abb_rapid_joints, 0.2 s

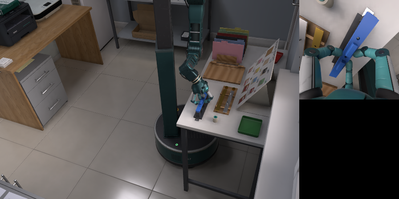R joints 105 1 107 45 -98 107, 86 -324 810, 7 -3 -100, -93 37 -8, 27, tips 0 -26 137, 16 9 136, -17 10 136. Torso joints 695. Base. Camera -30 -1585 1986, -11 74 -67, 99 5 -11
MoveAbsJ [104.6,0.9,106.8,44.5,-97.7,107.2], vmax, fine, tool0;
g_MoveTo 26.6;
Set_thumb [0.0,-25.8,136.5];
Set_index [16.4,9.5,136.2];
Set_middle [-17.4,10.1,135.5];
Set_torso [694.6];
Set_base [0.0,0.0,0.0];

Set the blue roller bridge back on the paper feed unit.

MoveAbsJ [104.8,0.6,105.7,44.6,-96.6,105.9], vmax, fine, tool0;
g_MoveTo 11.6;
Set_thumb [0.0,-18.0,132.1];
Set_index [12.3,3.4,133.0];
Set_middle [-14.3,6.0,133.3];
